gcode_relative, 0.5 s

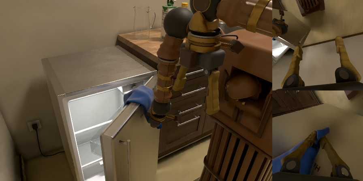R 308 -270 727, -23 -49 -84, 76 45 -47, 4. L 424 44 1083, 0 0 -100, 0 100 0, 100. Camera 744 334 1343, -42 -75 -51, -87 49 0

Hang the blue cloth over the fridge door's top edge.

T1 G91 G1 X-0.1 Y-0.1 Z0.0 A0.0 B0.2 C0.0 S60.1
